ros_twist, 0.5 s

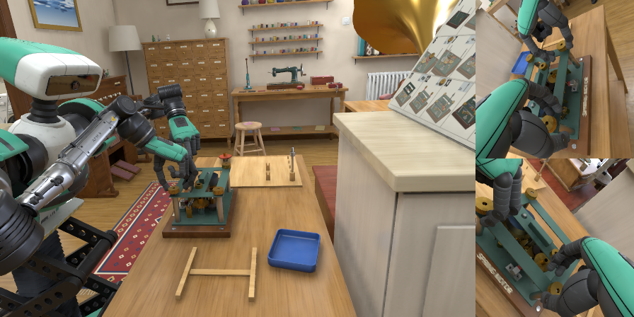R 470 -77 122, -1 0 -100, 95 30 -1, 31, tips 15 24 124, 24 69 125, 6 69 125, -10 40 66, -22 39 60. L 449 78 122, -1 0 -100, -52 86 0, 30, tips 17 -25 124, 23 -69 126, 7 -71 126, -10 -40 66, -22 -39 60. Base. Camera 691 -789 435, -8 94 -33, 100 7 -6

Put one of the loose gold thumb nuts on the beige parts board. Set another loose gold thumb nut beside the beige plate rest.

right_twist: {linear: {x: -0.007, y: -0.018, z: -0.002}, angular: {x: 0.00, y: 0.00, z: 0.00}}
right_gripper: {position: 0.031}
right_thumb: {thumb_x: 0.000, thumb_y: 0.002, thumb_z: 0.000}
right_index: {index_x: 0.000, index_y: 0.000, index_z: 0.000}
right_middle: {middle_x: 0.000, middle_y: -0.002, middle_z: -0.001}
right_ring: {ring_x: 0.000, ring_y: 0.000, ring_z: 0.000}
right_little: {little_x: 0.000, little_y: 0.000, little_z: 0.000}
left_twist: {linear: {x: 0.023, y: 0.000, z: 0.001}, angular: {x: 0.00, y: 0.00, z: 0.00}}
left_gripper: {position: 0.030}
left_thumb: {thumb_x: -0.001, thumb_y: -0.002, thumb_z: 0.000}
left_index: {index_x: 0.000, index_y: 0.003, index_z: 0.000}
left_middle: {middle_x: 0.000, middle_y: 0.002, middle_z: 0.001}
left_ring: {ring_x: 0.000, ring_y: 0.000, ring_z: 0.000}
left_little: {little_x: 0.000, little_y: 0.000, little_z: 0.000}
cmd_vel: {linear: {x: 0.000, y: 0.000}, angular: {z: 0.002}}
